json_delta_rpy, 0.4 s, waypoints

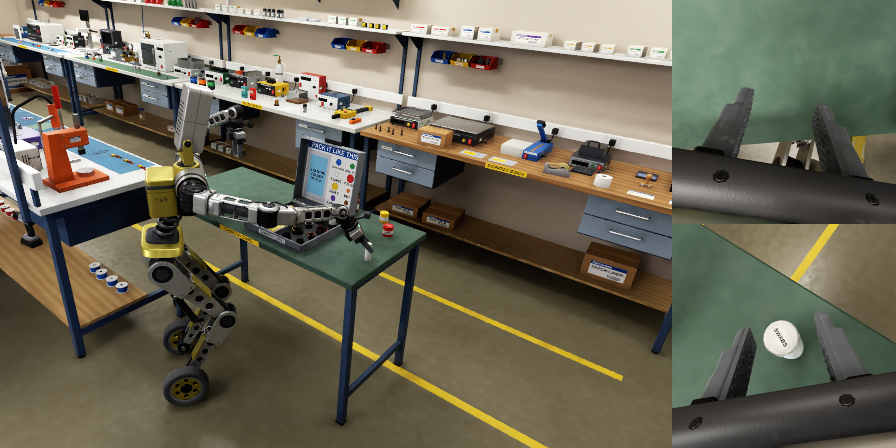R 725 -377 64, 63 -12 -76, -18 -98 0, 51. L 291 339 252, 0 0 -100, 26 -97 0, 51. Base. Camera 6 -1975 1019, 30 85 -44, 95 -31 5

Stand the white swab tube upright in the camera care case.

{"right": {"position": {"x": 0.0, "y": 0.1, "z": 0.0}, "grip": 0.12}, "base": {"forward": -0.2, "left": 0.0, "turn_left": 0.0}}
